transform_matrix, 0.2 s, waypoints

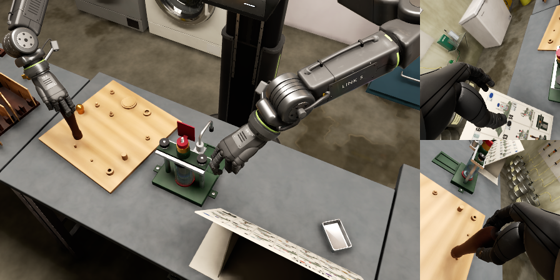R 524 -320 187, 0 0 -100, 34 94 0, 29, tips 13 18 104, 21 59 105, 6 59 105, -8 33 51, -17 33 46. L 558 203 321, 0 0 -100, -76 64 0, 50, tips 12 -8 104, 20 -70 106, 5 -71 105, -8 -34 56, -18 -33 50. Base. Camera 964 340 985, -53 -25 -81, -45 89 2
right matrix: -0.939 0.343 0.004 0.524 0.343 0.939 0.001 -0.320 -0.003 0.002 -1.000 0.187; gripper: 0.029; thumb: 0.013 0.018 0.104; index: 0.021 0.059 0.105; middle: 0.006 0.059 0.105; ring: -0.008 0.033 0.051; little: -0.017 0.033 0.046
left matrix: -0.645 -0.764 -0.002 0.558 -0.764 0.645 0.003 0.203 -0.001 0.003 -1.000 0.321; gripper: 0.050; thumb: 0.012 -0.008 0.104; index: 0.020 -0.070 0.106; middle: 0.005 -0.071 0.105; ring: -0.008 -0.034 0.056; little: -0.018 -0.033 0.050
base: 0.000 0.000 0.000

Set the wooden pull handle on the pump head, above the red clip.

right matrix: -0.940 0.342 0.003 0.536 0.342 0.940 0.002 -0.268 -0.002 0.003 -1.000 0.221; gripper: 0.014; thumb: 0.015 0.040 0.098; index: 0.019 0.047 0.102; middle: 0.005 0.049 0.101; ring: -0.008 0.034 0.049; little: -0.017 0.033 0.044
left matrix: -0.645 -0.764 -0.002 0.558 -0.764 0.645 0.002 0.203 0.000 0.003 -1.000 0.321; thumb: 0.013 -0.008 0.104; little: -0.017 -0.032 0.049
